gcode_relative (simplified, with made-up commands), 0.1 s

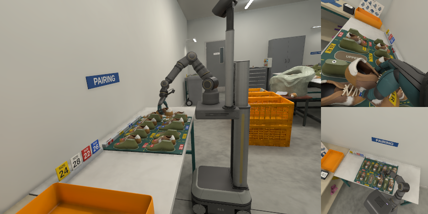R 402 204 121, -27 3 -96, 53 84 -12, 45, tips 13 8 105, 18 64 105, 3 67 106. Base. Camera 92 1368 464, 27 -93 -24, -96 -26 -9

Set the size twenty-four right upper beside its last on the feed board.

G91 G1 X-8.7 Y22.9 Z-0.1 A1.0 B-0.5 C5.3 S30.3
